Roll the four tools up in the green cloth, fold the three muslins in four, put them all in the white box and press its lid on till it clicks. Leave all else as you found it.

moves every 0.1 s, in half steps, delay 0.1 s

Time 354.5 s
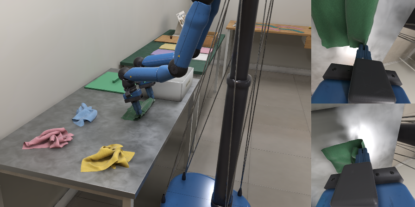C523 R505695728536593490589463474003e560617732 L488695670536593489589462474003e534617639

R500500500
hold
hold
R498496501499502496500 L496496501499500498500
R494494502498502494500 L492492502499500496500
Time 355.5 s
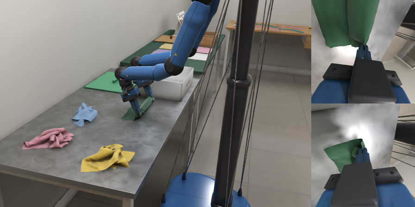C523 R503693729542590487586456474003e554615733 L485693671542590488586457474003e528615642

R485494506499500496500 L485494504499500498500
R485496504 L487494504499500498500
R484494503499500498500 L485494506499500498500
R485494504 L485496504
R483496505 L483496505
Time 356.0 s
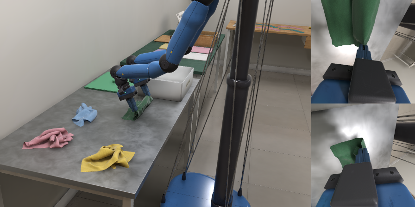C523 R498691730545588486585453475003e547613734 L481691672544589487585454475003e522613645

R485498504 L483496505
R485498504 L483498505
R485500504 L485500504
R483500505 L485500504
R483502505 L483502507
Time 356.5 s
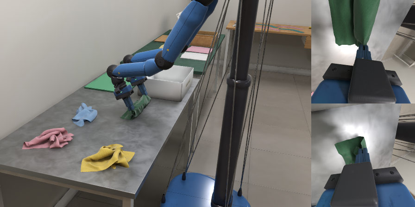C523 R494691731545588486585453475003e542610734 L477691674545589487585454475003e517610647

R483504505501500502500 L483506507501500502500
R485506504501500504500 L483506505501500504500
R484508503502500506500 L485508504501500504500
R484510503502500506500 L485508506502500506500
R485510504502500506500 L487510506502500506500
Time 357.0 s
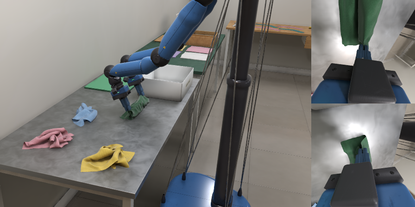C523 R489692732543589487586455475003e537607735 L472692675543589487586455475003e512607649

R485512504502500508500 L485514504502500506500
R484516503502500508500 L483516505502500508500
R488514501502500506500 L489512505502500508500
R492510502502500506500 L493510504502500506500
R496504501 L496506501501500504500
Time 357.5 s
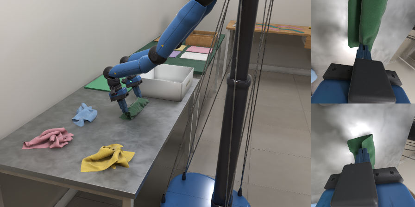C523 R485696733538592488588461474003e534605735 L468696677537592489588461474003e510605651

hold
R500500500
R500500500
hold
hold
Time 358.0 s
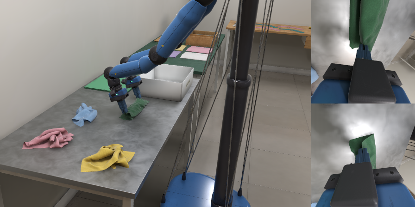C523 R484697733536593489589462474003e534605735 L467697677536593489589463474003e510605651

R496506501501500504500 L496506501501500504500
R492512502504500507500 L492512502502500508500
R493514504505500509500 L492514502503500510500
R493514504502500508500 L494514502502500508500
R496508501501500504500 L496508501
